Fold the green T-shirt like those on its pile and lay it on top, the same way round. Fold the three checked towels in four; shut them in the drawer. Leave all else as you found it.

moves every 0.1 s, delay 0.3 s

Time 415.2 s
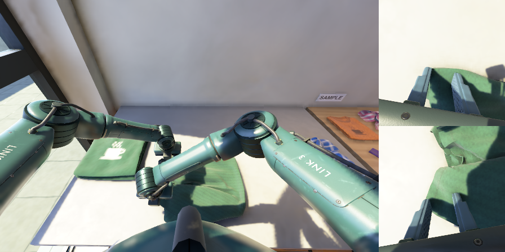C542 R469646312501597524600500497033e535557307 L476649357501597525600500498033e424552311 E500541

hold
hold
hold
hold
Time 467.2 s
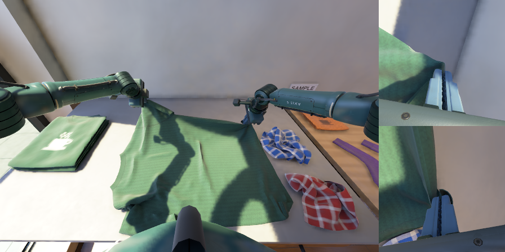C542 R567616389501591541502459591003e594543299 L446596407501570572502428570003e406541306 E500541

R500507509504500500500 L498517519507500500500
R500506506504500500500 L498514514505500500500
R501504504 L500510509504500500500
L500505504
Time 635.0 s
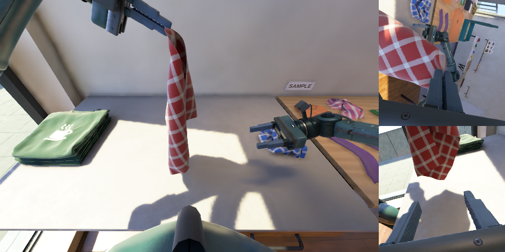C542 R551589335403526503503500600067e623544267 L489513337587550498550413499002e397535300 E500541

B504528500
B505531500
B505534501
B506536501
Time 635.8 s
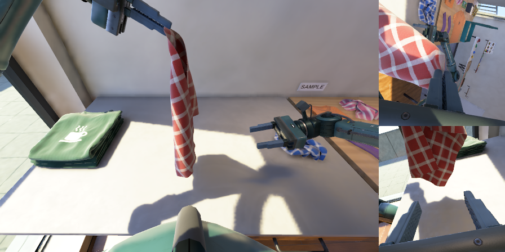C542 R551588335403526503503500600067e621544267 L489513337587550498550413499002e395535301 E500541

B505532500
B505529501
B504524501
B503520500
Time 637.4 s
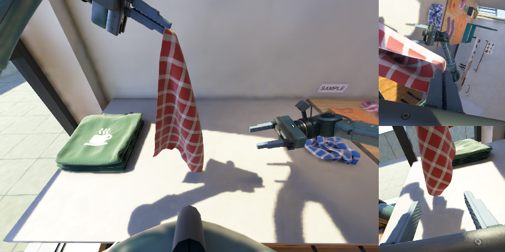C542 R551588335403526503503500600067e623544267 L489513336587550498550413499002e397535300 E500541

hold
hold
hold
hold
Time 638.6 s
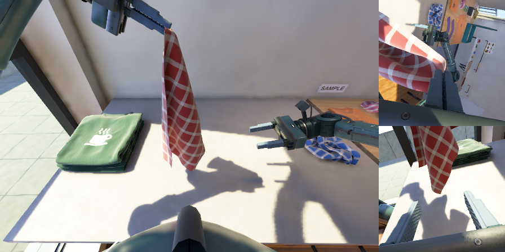C542 R551588335403526503503500600067e623544267 L489513336587550498550413499002e397535300 E500541

hold
hold
hold
hold
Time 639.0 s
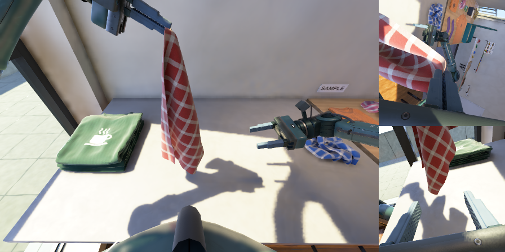C542 R551588335403526503503500600067e623544267 L489513336587550498550413499002e397535300 E500541

hold
hold
hold
hold
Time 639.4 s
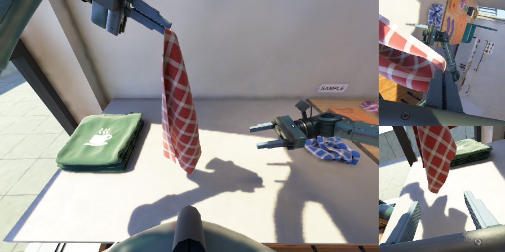C542 R551588335403526503503500600067e623544267 L489513336587550498550413499002e397535300 E500541

hold
hold
hold
hold
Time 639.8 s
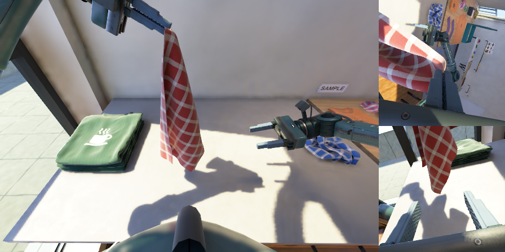C542 R551588335403526503503500600067e623544267 L489513336587550498550413499002e397535300 E500541

hold
hold
hold
hold
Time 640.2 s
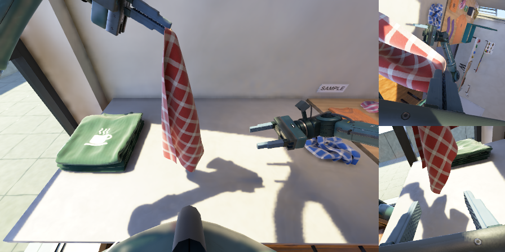C542 R551588335403526503503500600067e623544267 L489513336587550498550413499002e397535300 E500541

hold
hold
hold
hold
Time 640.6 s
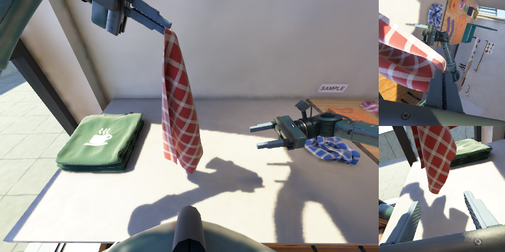C542 R551588335403526503503500600067e623544267 L489513336587550498550413499002e397535300 E500541

hold
hold
hold
hold
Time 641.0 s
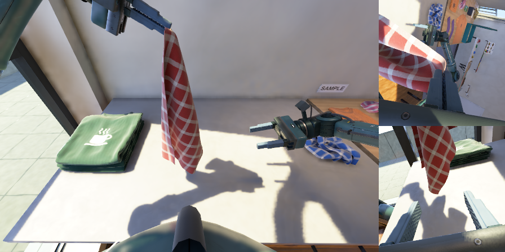C542 R551588335403526503503500600067e623544267 L489513336587550498550413499002e397535300 E500541

hold
hold
hold
hold
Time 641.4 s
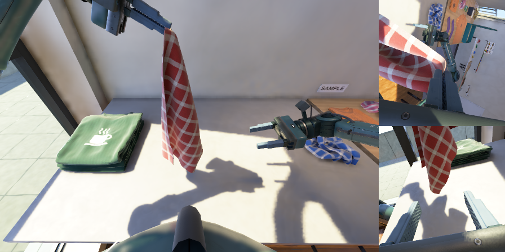C542 R551588335403526503503500600067e623544267 L489513336587550498550413499002e397535300 E500541

hold
hold
hold
hold
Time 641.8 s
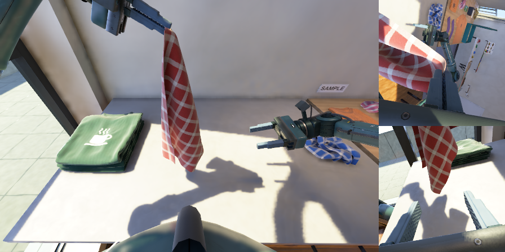C542 R551588335403526503503500600067e623544267 L489513336587550498550413499002e397535300 E500541

hold
hold
hold
hold
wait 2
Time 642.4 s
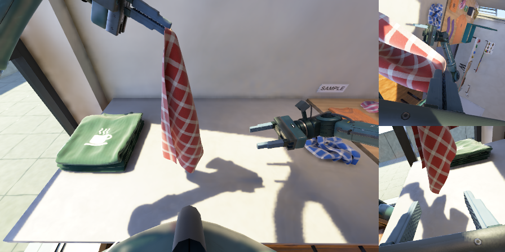C542 R551588335403526503503500600067e623544267 L489513336587550498550413499002e397535300 E500541

hold
hold
hold
hold
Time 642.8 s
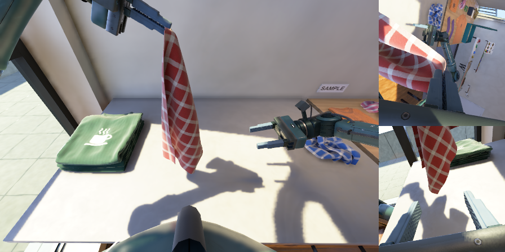C542 R551588335403526503503500600067e623544267 L489513336587550498550413499002e397535300 E500541

hold
hold
R495500498500501501500 L500500502500498500500
R489501495500503502497 L499500504500496500500
R481501492501505502500 L498500506500494500500
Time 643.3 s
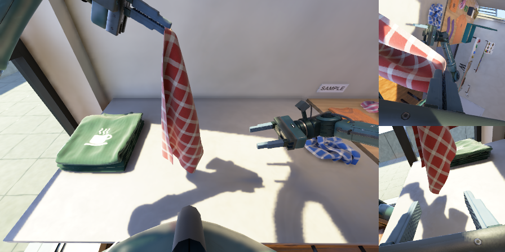C542 R551588335403526503503500600067e623544267 L489513336587550498550413499002e397535300 E500541

R477501491501506503500 L497500507500492500500
R475501490501506504500 L497499508500491500500
R475502490501506504497 L497499509500491500500
R474502490501507504500 L497500509500492500500
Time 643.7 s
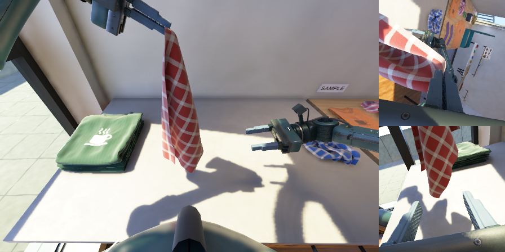C542 R544589333403523509509500600064e624545264 L488513339587550505549413504002e395535300 E500541

R475502490501507504500 L497500508500492500500
R475501490501507504500 L497500509500491500500
R475501490501506504497 L497500509500491500500
R474502490500506504500 L497500508500491500500
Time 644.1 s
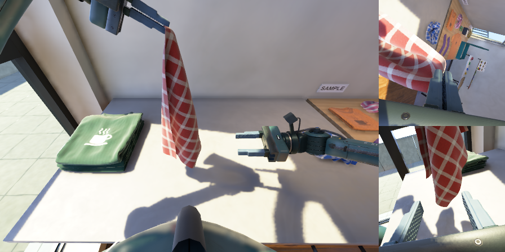C542 R533590329403517518518499598061e625548262 L487513342585549516549413510002e394534298 E500541

R474502490501506503500 L497500508500491500500
R475502490501507503500e497514501 L497500509500491501500
R476501490501506504500e497517500 L497500508500491501500
R478501490500505503500e496520499 L497500507500492500500
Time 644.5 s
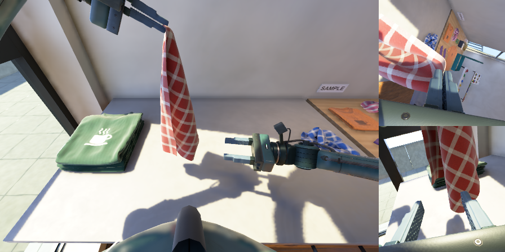C542 R522591325404511527527499596058e624553261 L486513346583549527547413516002e392533297 E500541

R480502491500505503497e496522497 L497500507500493500500
R485501494501504502500e496520496 L498500505500495500500
R490501496501503502500 L499500503500496500500
hold
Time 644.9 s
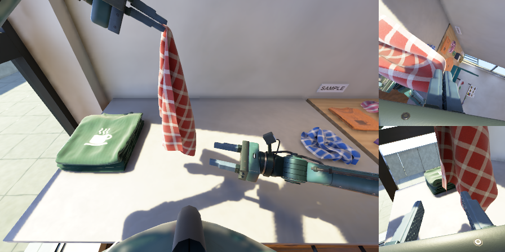C542 R513591321407507535535500593055e623561261 L485513349579550536545413521002e391531296 E500541

L500500501
hold
R500500500
hold
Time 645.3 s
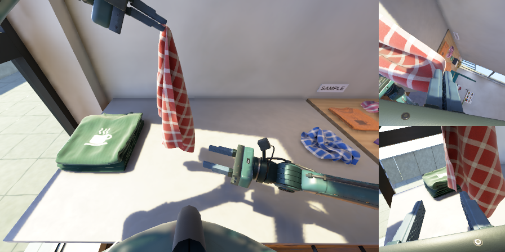C542 R510592320408505538538500592055e622565260 L484513350577550539544413523002e391531296 E500541

hold
hold
hold
hold
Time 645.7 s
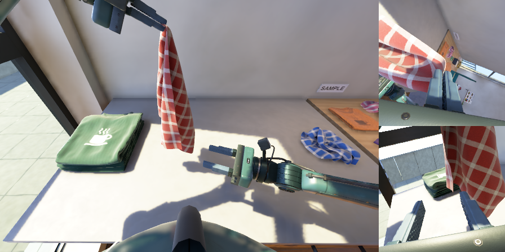C542 R510592320408505538538500592055e622565260 L484513350577550539544413523002e391531296 E500541

hold
hold
hold
hold
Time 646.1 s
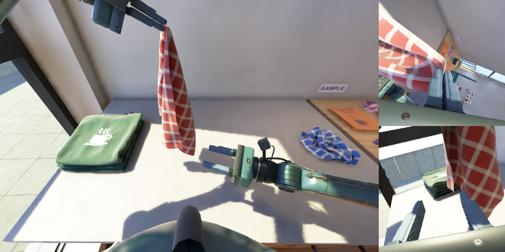C542 R510592320408505538538500592055e622565260 L484513350577550539545413523002e391531296 E500541

hold
hold
hold
hold
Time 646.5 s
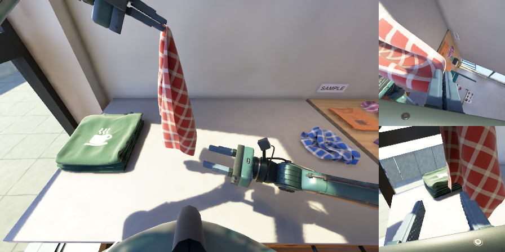C542 R510592320408505538538500593055e622565260 L484513350577550539545413523002e391531296 E500541

hold
hold
hold
hold
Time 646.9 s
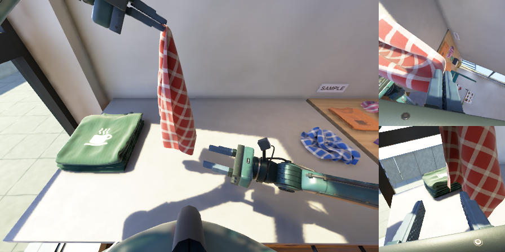C542 R510592320408505538538500593055e622565260 L484513350577550539545413523002e391531296 E500541

hold
hold
hold
hold
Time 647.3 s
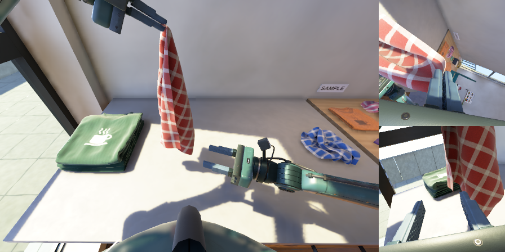C542 R510592320408505538538500593055e622565260 L484513350577550539545413523002e391531296 E500541

hold
hold
hold
hold
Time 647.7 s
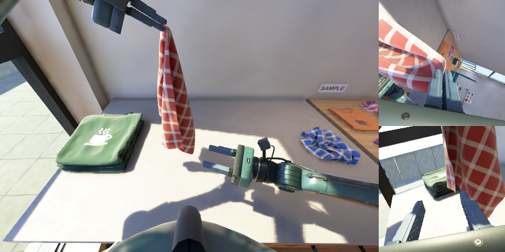C542 R510592320408505538538500593055e622565260 L484513350577550539545413523002e391531296 E500541

hold
hold
hold
hold
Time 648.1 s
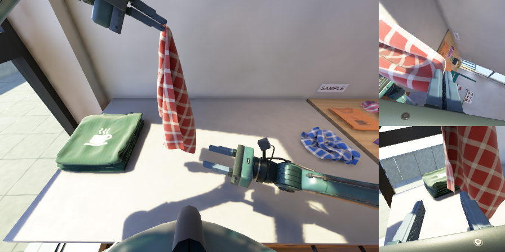C542 R510592320408505538538500593055e622565260 L484513350577550539545413523002e391531296 E500541

hold
hold
hold
hold
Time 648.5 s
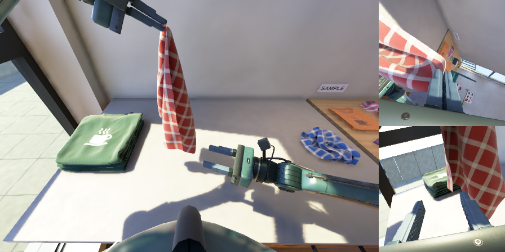C542 R510592320408505538538500593055e622565260 L484513350577550539545413523002e391531296 E500541

hold
hold
hold
hold
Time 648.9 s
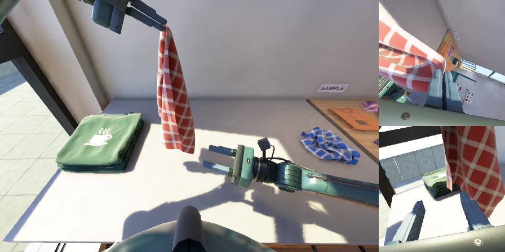C542 R510592320408505538538500593055e622565260 L484513350577550539545413523002e391531296 E500541

hold
hold
hold
hold
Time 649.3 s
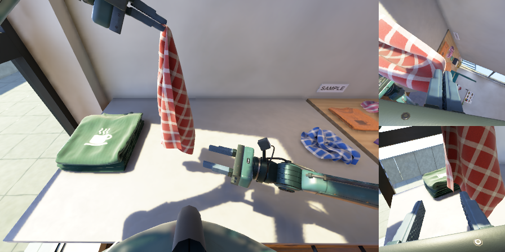C542 R510592320408505538538500593055e622565260 L484513350577550539545413523002e391531296 E500541

hold
hold
hold
hold
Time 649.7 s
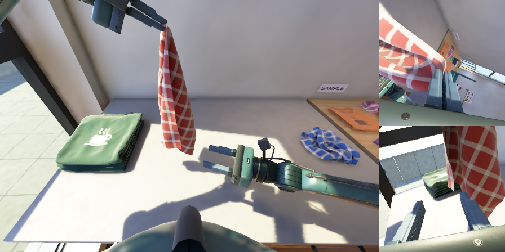C542 R510592320408505538538500593055e622565260 L484513350577550539545413523002e391531296 E500541

hold
hold
hold
hold
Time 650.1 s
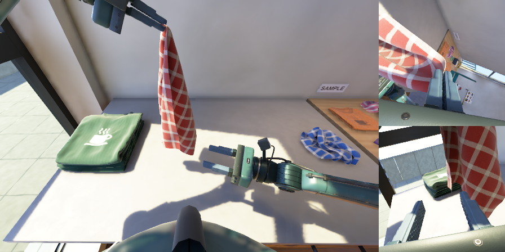C542 R510592320408505538538500593055e622565260 L484513350577550539545413523002e391531296 E500541

hold
hold
hold
hold
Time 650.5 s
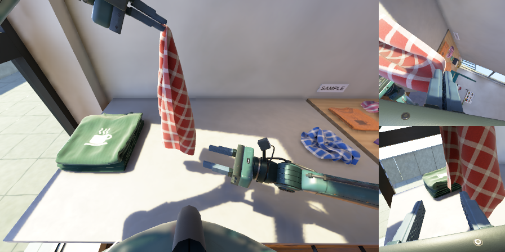C542 R510592320408505538538500593055e622565260 L484513350577550539545413523002e391531296 E500541

hold
hold
hold
hold
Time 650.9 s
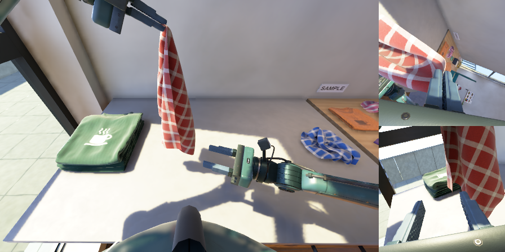C542 R510592320408505538538500593055e622565260 L484513350577550539545413523002e391531296 E500541

hold
hold
hold
hold
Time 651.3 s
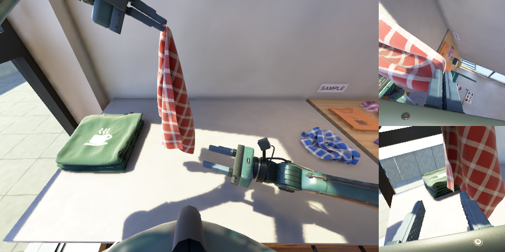C542 R510592320408505538538500593055e622565260 L484513350577550539545413523002e391531296 E500541

hold
R497502504500499500500
R492504509500498500497
R487507515500497500500
R484508518500497500500
R482508517500497501500
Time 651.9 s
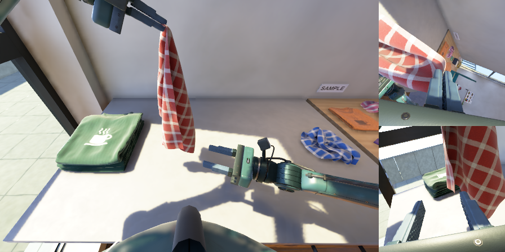C542 R509592321407505537537500593055e620566263 L484513350577550539545413523002e391531296 E500541

R480507516500497501500
R479506514500497501500
R478503512501498500497
R477503510500499500500
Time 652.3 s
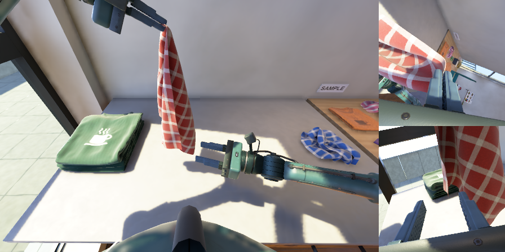C542 R503595327406504533533500594052e616568270 L484513350577550539545413523002e391531296 E500541

R476502510
R477501508
R480501506
R484500504
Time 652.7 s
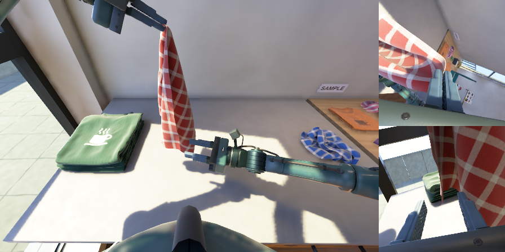C542 R494597332405503530530500595049e608571278 L484513350577550539545413523002e391531296 E500541

R488500502
R494500501
hold
hold
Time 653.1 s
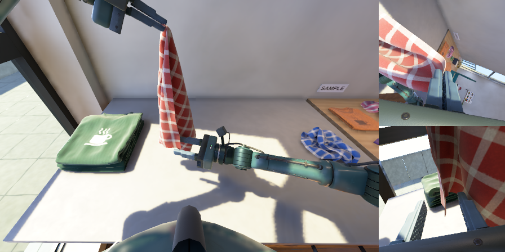C542 R485597335405503530530500595049e601575283 L484513350577550539545413523002e391531296 E500541

hold
hold
hold
hold
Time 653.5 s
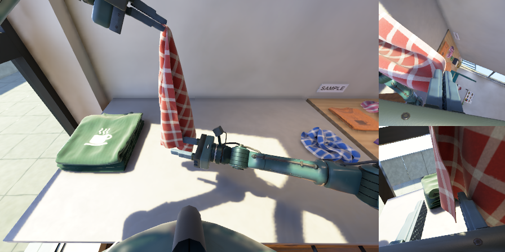C542 R484597336405503530530500595049e601576284 L484513350577550539545413523002e391531296 E500541

hold
hold
hold
hold
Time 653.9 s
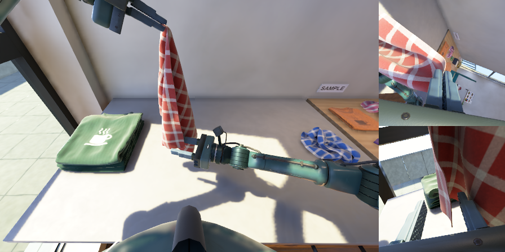C542 R484597336405503530530500595049e601576284 L484513350577550539545413523002e391531296 E500541

hold
hold
hold
hold
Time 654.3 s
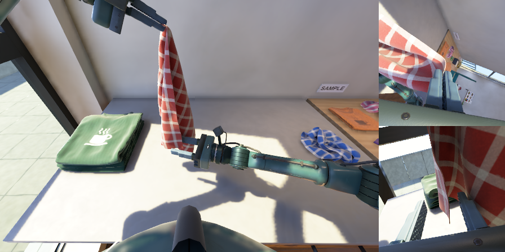C542 R484597336405503530530500595049e601576284 L484513350577550539545413523002e391531296 E500541

hold
hold
hold
hold
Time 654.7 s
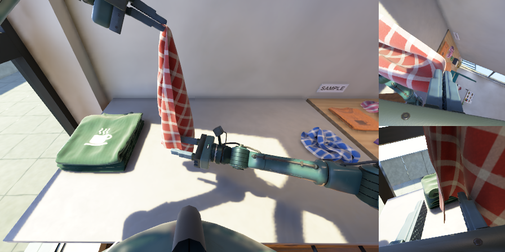C542 R484597336405503530530500595049e601576284 L484513350577550539545413523002e391531296 E500541

hold
hold
hold
hold
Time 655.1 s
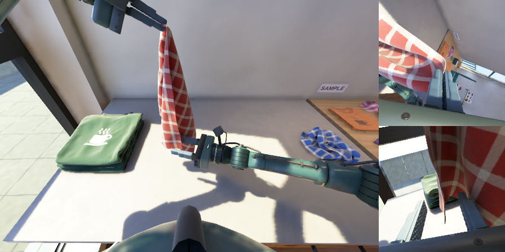C542 R484597336405503530530500595049e601576284 L484513350577550539545413523002e391531296 E500541

hold
R500500500500500500460
R500500500500500500460
R500500500500500500460
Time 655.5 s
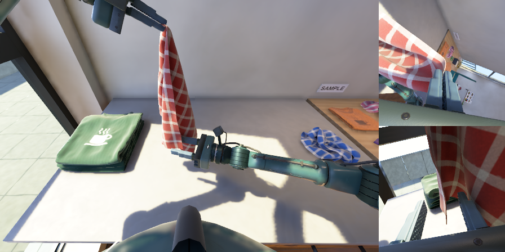C542 R484597336405503530530500595049e601576284 L484513350577550539545413523002e391531296 E500541

R500500500500500500466
hold
hold
hold
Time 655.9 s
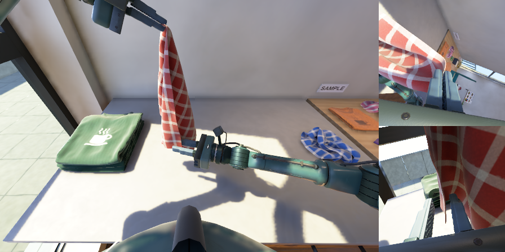C542 R484597336405503530530500595020e601576284 L484513350577550539545413523002e391531296 E500541

hold
hold
hold
hold
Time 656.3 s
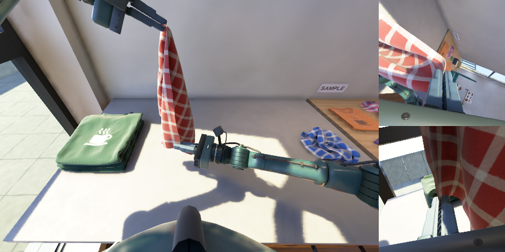C542 R484597336405503530530500595002e601576284 L484513350577550539545413523002e391531296 E500541

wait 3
Re499508495
Re499512492
Re499512492
Re498511493
Re498511493
R500500500e498511493
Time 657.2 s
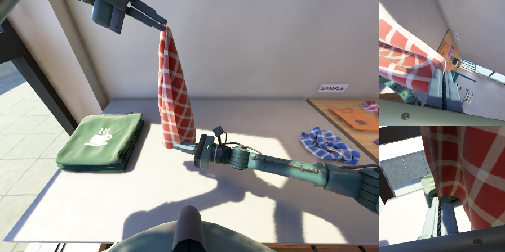C542 R484597336405503530530500595002e601578282 L484513350577550539545413523002e391531296 E500541

Re497511493
R500500500501500500500e497511492
R500500500e496512492
Re496513491
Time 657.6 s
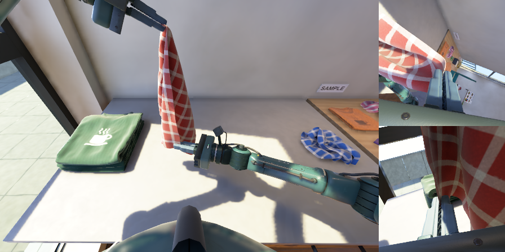C542 R484597336405503530530500595002e600584278 L484513350577550539545413523002e391530296 E500541

Re495513491
Re494514490
Re492516488
Re490518487
